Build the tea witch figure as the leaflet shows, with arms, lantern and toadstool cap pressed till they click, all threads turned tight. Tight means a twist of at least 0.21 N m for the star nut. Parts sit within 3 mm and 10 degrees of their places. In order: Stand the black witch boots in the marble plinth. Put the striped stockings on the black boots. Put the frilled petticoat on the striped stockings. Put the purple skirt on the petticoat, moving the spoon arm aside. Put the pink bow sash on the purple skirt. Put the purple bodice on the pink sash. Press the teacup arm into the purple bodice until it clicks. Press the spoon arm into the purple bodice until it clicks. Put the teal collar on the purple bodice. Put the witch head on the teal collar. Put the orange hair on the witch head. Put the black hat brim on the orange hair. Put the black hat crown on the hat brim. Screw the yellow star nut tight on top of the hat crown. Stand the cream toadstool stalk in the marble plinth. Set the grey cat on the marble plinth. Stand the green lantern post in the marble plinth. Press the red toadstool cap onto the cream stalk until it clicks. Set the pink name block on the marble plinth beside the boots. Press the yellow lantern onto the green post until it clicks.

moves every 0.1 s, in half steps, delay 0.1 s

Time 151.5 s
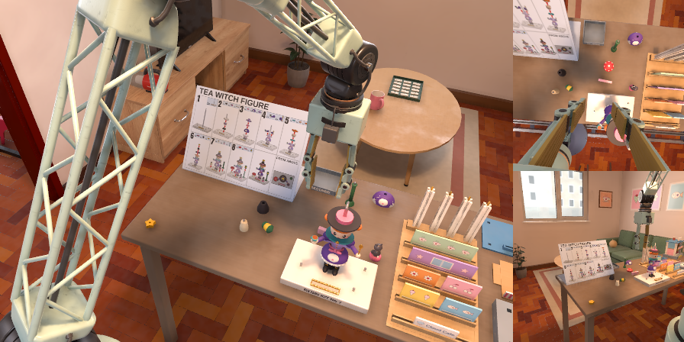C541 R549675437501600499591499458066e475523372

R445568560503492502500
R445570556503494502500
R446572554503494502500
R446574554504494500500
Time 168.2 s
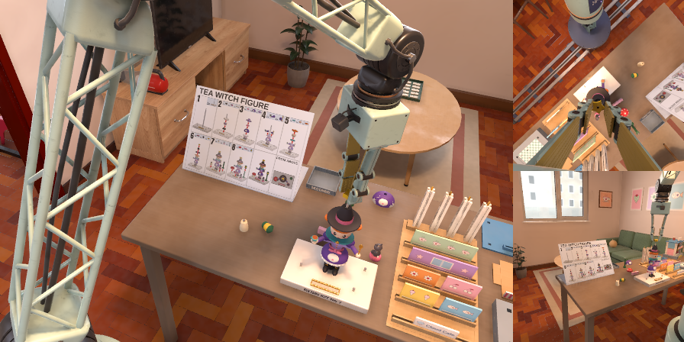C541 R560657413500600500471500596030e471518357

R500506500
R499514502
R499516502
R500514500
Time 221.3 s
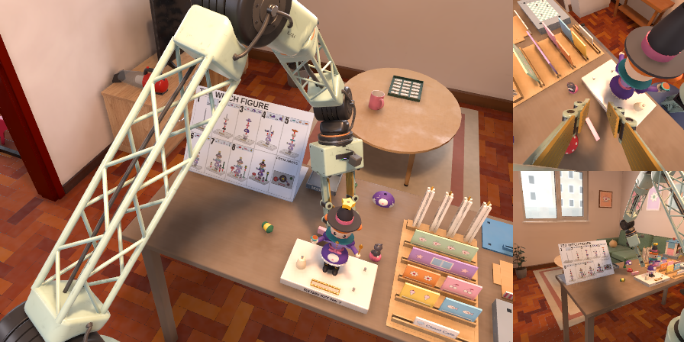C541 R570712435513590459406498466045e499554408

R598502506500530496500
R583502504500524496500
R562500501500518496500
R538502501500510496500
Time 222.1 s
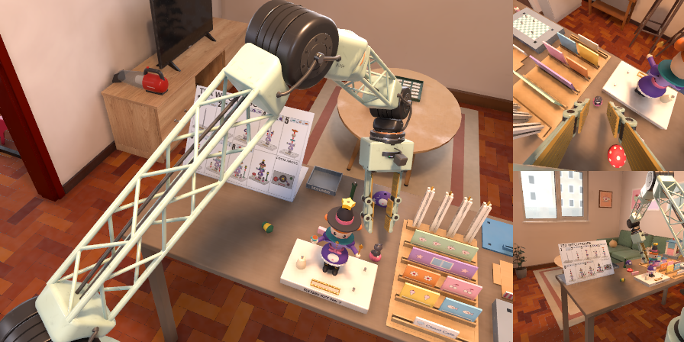C541 R594712436502590456400499493045e518570409

R500510496
R502528488
R502548476
R501558470
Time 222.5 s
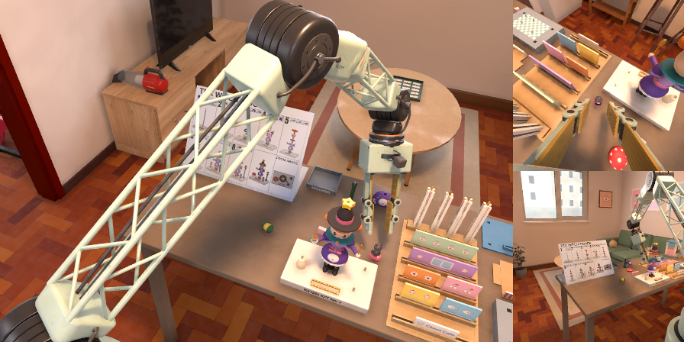C541 R595714435503590456400500493045e518571409

R503558471
R503552474
R501542478
R500534484
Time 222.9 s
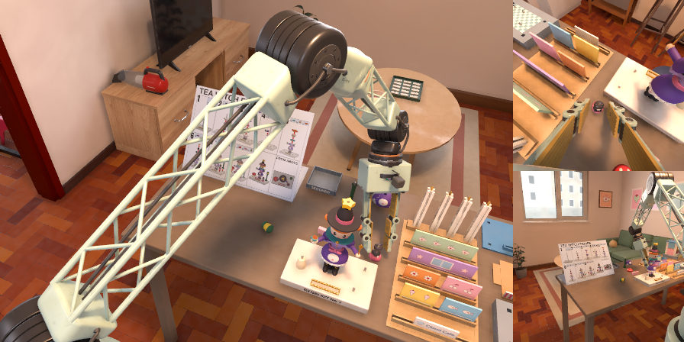C541 R595727429503590456400499493045e523575409

R499522490
hold
R501500498
hold
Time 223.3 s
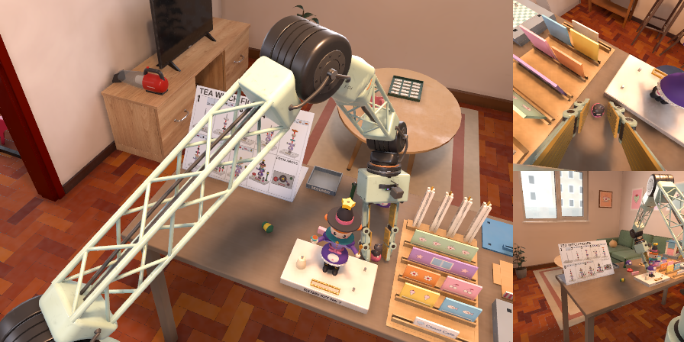C541 R595732427503590456400500493045e524577409

hold
R499500502500500500483
hold
hold
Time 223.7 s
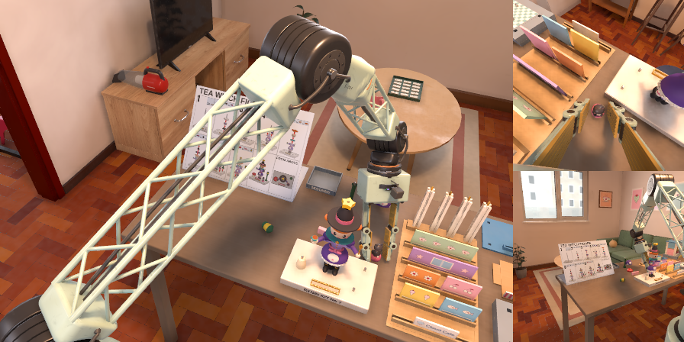C541 R595732427503590456400500493045e524577409

hold
hold
hold
R501486503
R499462509
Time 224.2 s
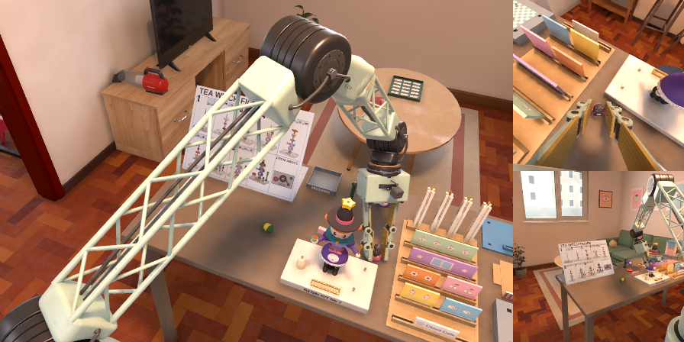C541 R595732427503590456400500493033e524577409

R497436510500494500500
R495416504500482500500
R494406483500470500500
R493408457500458500500
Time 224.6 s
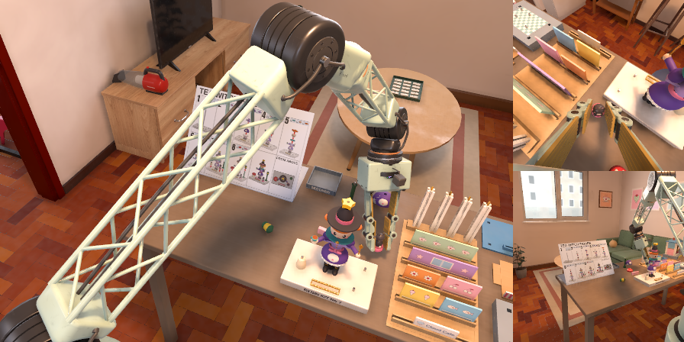C541 R595719428506590457401500486033e519569406

R494416439497452501500
R490420432497450501500
R491424431497450501500
R491424431499448502500
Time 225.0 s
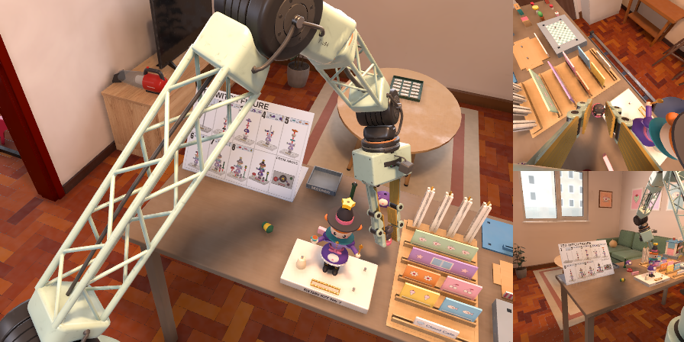C541 R593703419519590461410501457033e505548393

R491426431499448502500
R491424428497450501500
R492424429497450501500
R492426429499450502500
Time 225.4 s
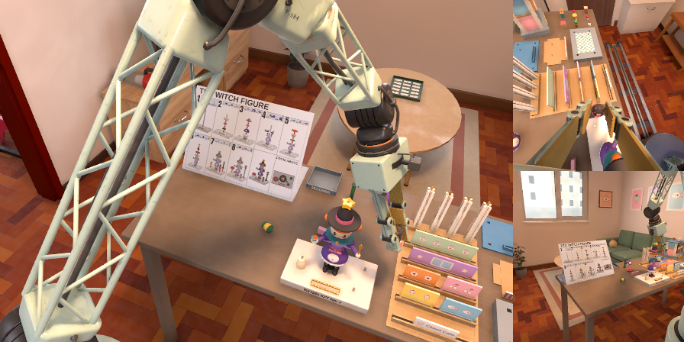C541 R591687403533590471434500425033e489530374

R492430433499452502500
R491436439499456502500
R492442445499458502500
R493454452497462501500
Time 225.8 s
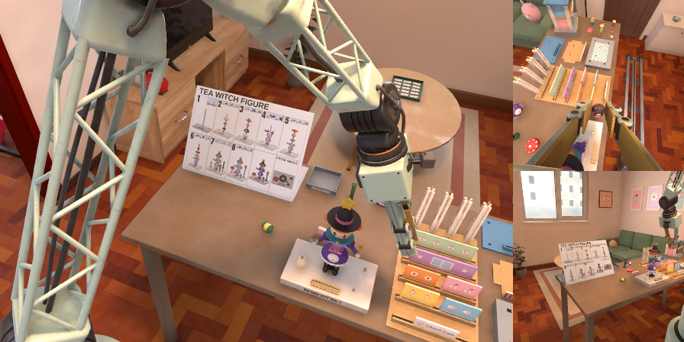C541 R590671388542590485467500406033e474518354

R491466460499466502500
R491474467499466502500
R488482472500468500500
R486490480500468500500
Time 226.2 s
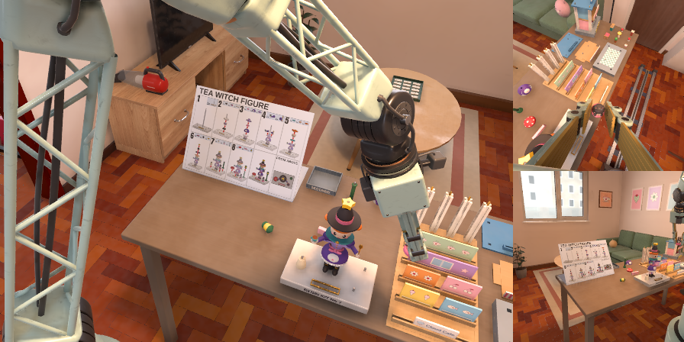C541 R588662379543590498495500400033e464513343

R487496483498470499500
R484504488499470502500
R482514495501470503500
R482522499500470500500
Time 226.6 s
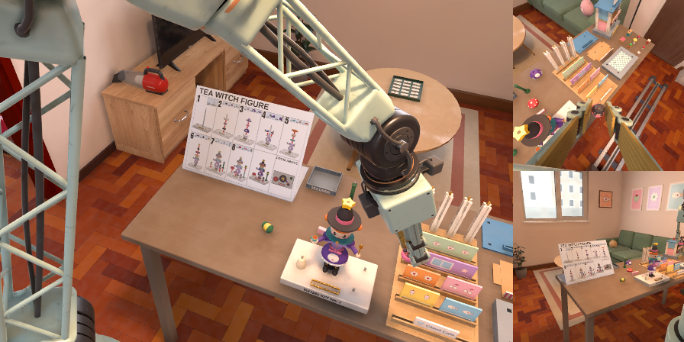C541 R584660374543590509522499402033e459512338

R480524502500470500500
R477532508500472500500
R476544514501472503500
R476550518502472501500
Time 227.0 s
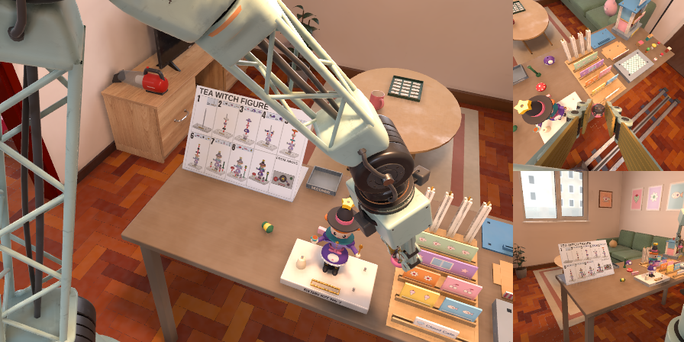C541 R580666374540590518542499409033e460512336

R475552520500474500500
R476552521500474500500
R475556523501474503500
R475556523501474503500
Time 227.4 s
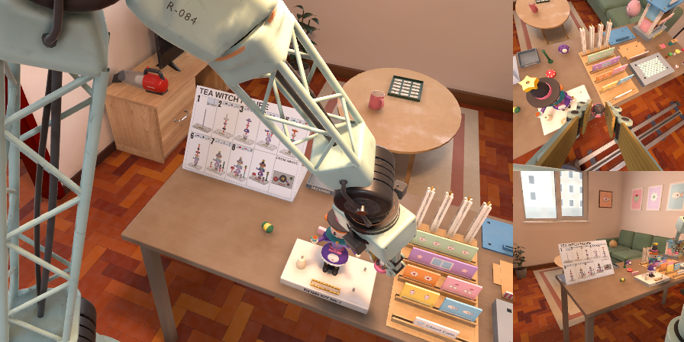C541 R574677379536590525559498419033e467514338

R476558526502474501500
R479560525502474501500
R482566527502474501500
R486572529502474501500
